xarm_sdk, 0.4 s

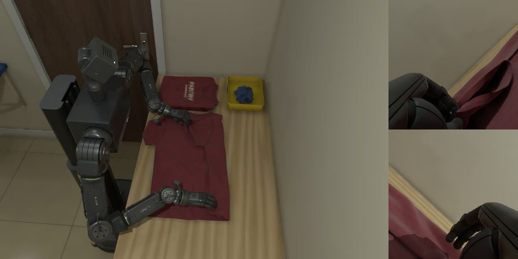R 516 -212 35, 56 3 -83, 83 4 56, 28, tips 13 19 104, 18 59 105, 3 60 105, -11 60 102, -23 62 92. L 369 237 38, 54 -10 -84, -82 15 -55, 0, tips 14 -38 100, 17 -51 104, 3 -50 104, -10 -50 102, -23 -52 92. Base. Camera 495 -840 1265, -5 65 -76, 100 8 1
right.set_servo_cartesian([516.2, -211.9, 35.0, 146.1, -0.2, 92.9])
right.set_gripper_position(295)
right.move_thumb(12.7, 19.0, 104.4)
right.move_index(17.9, 59.4, 105.1)
right.move_middle(3.3, 59.7, 105.1)
right.move_ring(-11.0, 60.0, 101.7)
right.move_little(-23.4, 61.6, 91.5)
left.set_servo_cartesian([369.1, 237.4, 38.0, -146.9, -0.1, -100.1])
left.set_gripper_position(0)
left.move_thumb(13.9, -38.5, 99.8)
left.move_index(17.5, -51.3, 103.7)
left.move_middle(3.0, -49.9, 103.8)
left.move_ring(-10.3, -50.4, 102.1)
left.move_little(-23.4, -52.2, 91.9)
base.move(0.0, 0.0, 0.0)

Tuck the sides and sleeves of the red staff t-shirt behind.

right.set_servo_cartesian([511.4, -212.3, 36.6, 146.1, -0.2, 92.9])
right.set_gripper_position(298)
right.move_thumb(12.7, 19.0, 104.1)
right.move_index(17.9, 59.3, 105.1)
right.move_middle(3.3, 60.2, 105.3)
right.move_ring(-11.0, 60.1, 101.6)
right.move_little(-23.2, 61.3, 91.5)
left.set_servo_cartesian([364.8, 237.2, 39.4, -146.9, 0.0, -100.2])
left.set_gripper_position(80)
left.move_thumb(13.2, -29.5, 103.7)
left.move_index(17.5, -51.8, 104.6)
left.move_middle(3.0, -49.2, 104.4)
left.move_ring(-10.4, -45.7, 102.1)
left.move_little(-23.5, -47.4, 91.9)
base.move(-0.1, 0.0, 0.0)
